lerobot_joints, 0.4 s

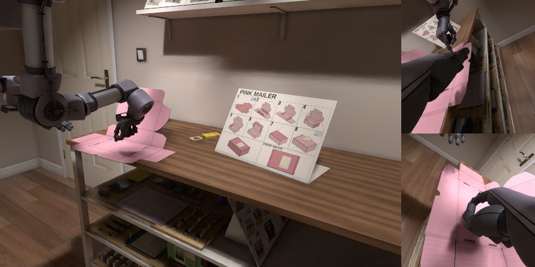R joints -7 -7 105 33 -83 -71, 368 -117 857, 3 8 -100, 35 93 8, 0, tips 33 78 94, 26 110 121, 5 41 64, -11 37 59, -27 36 54. L joints -28 22 117 66 -67 -73, 255 213 860, 6 -20 -98, -30 93 -21, 29, tips 56 -104 74, 30 -143 97, 5 -153 102, -20 -145 97, -44 -122 85. Torso joints 673. Base. Camera -379 -880 1217, 84 47 -29, 49 -87 2
{"right_j1.pos": -7.3, "right_j2.pos": -7.1, "right_j3.pos": 104.8, "right_j4.pos": 32.5, "right_j5.pos": -83.3, "right_j6.pos": -71.0, "right_grip.pos": 0, "right_thumb_x.pos": 32.6, "right_thumb_y.pos": 78.4, "right_thumb_z.pos": 94.5, "right_index_x.pos": 26.4, "right_index_y.pos": 109.8, "right_index_z.pos": 121.2, "right_middle_x.pos": 5.0, "right_middle_y.pos": 40.6, "right_middle_z.pos": 64.2, "right_ring_x.pos": -11.2, "right_ring_y.pos": 37.1, "right_ring_z.pos": 59.0, "right_little_x.pos": -26.8, "right_little_y.pos": 36.0, "right_little_z.pos": 54.4, "left_j1.pos": -28.0, "left_j2.pos": 22.2, "left_j3.pos": 116.6, "left_j4.pos": 65.9, "left_j5.pos": -67.4, "left_j6.pos": -73.5, "left_grip.pos": 31, "left_thumb_x.pos": 55.7, "left_thumb_y.pos": -103.7, "left_thumb_z.pos": 74.3, "left_index_x.pos": 30.3, "left_index_y.pos": -143.3, "left_index_z.pos": 96.9, "left_middle_x.pos": 5.0, "left_middle_y.pos": -153.1, "left_middle_z.pos": 101.7, "left_ring_x.pos": -20.1, "left_ring_y.pos": -145.1, "left_ring_z.pos": 97.4, "left_little_x.pos": -44.2, "left_little_y.pos": -121.7, "left_little_z.pos": 85.0, "t1.pos": 672.6, "forward.pos": 0.0, "left.pos": 0.0, "turn_left.pos": 0.0}

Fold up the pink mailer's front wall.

{"right_j1.pos": -7.4, "right_j2.pos": -7.0, "right_j3.pos": 104.8, "right_j4.pos": 32.5, "right_j5.pos": -83.3, "right_j6.pos": -71.0, "right_grip.pos": 0, "right_thumb_x.pos": 32.6, "right_thumb_y.pos": 78.4, "right_thumb_z.pos": 94.5, "right_index_x.pos": 26.4, "right_index_y.pos": 109.1, "right_index_z.pos": 121.5, "right_middle_x.pos": 5.0, "right_middle_y.pos": 40.7, "right_middle_z.pos": 64.2, "right_ring_x.pos": -10.8, "right_ring_y.pos": 37.2, "right_ring_z.pos": 58.9, "right_little_x.pos": -26.8, "right_little_y.pos": 36.0, "right_little_z.pos": 54.3, "left_j1.pos": -28.0, "left_j2.pos": 22.2, "left_j3.pos": 116.6, "left_j4.pos": 65.9, "left_j5.pos": -67.4, "left_j6.pos": -73.5, "left_grip.pos": 13, "left_thumb_x.pos": 53.1, "left_thumb_y.pos": -94.7, "left_thumb_z.pos": 84.9, "left_index_x.pos": 28.8, "left_index_y.pos": -129.1, "left_index_z.pos": 110.2, "left_middle_x.pos": 5.0, "left_middle_y.pos": -97.5, "left_middle_z.pos": 121.0, "left_ring_x.pos": -16.6, "left_ring_y.pos": -108.1, "left_ring_z.pos": 114.9, "left_little_x.pos": -40.7, "left_little_y.pos": -107.2, "left_little_z.pos": 95.5, "t1.pos": 672.6, "forward.pos": -0.2, "left.pos": -0.4, "turn_left.pos": 0.0}
